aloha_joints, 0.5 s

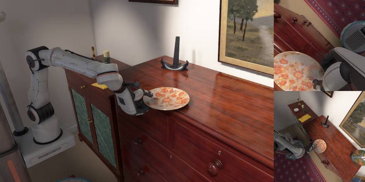R joints 71 15 81 -115 -94 -56, 447 -502 1228, 95 14 -28, -28 -2 -96, 25, tips 21 44 176, 30 90 178, 5 90 178, -18 92 172, -39 95 155. Torso joints 516. Camera -141 -1214 1753, 53 72 -46, 79 -61 -6
[1.236, 0.266, 1.420, -2.005, -1.647, -0.982, 0.18, 0.021, 0.044, 0.176, 0.030, 0.090, 0.178, 0.005, 0.090, 0.178, -0.018, 0.092, 0.172, -0.039, 0.095, 0.155, 0.516]

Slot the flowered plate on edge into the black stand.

[1.238, 0.262, 1.428, -2.006, -1.637, -0.994, 0.06, 0.022, 0.052, 0.176, 0.030, 0.081, 0.178, 0.005, 0.080, 0.178, -0.018, 0.084, 0.172, -0.039, 0.083, 0.155, 0.516]
